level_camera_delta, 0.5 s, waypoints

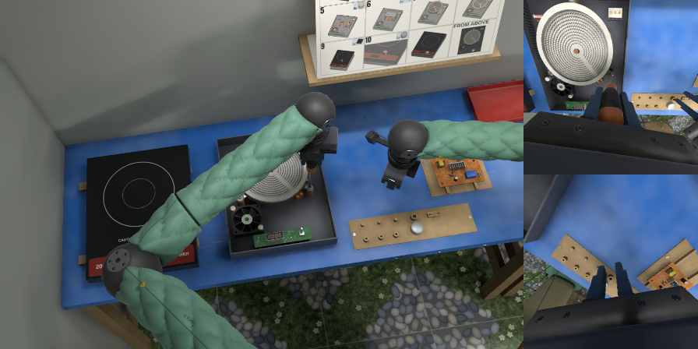R 276 1297 647, 0 100 0, 44 0 90, 17. L 66 1214 669, 0 100 0, 100 0 -7, 29. Base. Camera 1415, -4 89 46, 100 5 0

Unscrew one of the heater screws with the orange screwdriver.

R500500500 L498503497499372500471 B500500500
